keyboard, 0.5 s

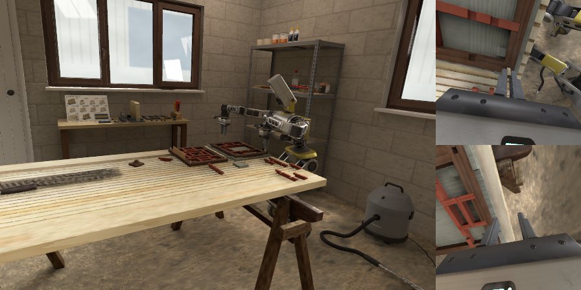R 73 469 2189, -1 100 0, -51 0 86, 40. L 374 492 1896, 0 100 0, 86 0 51, 7. Base. Camera 1312, 1 25 97, 100 -6 0

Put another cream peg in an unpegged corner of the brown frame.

L> f10 x7
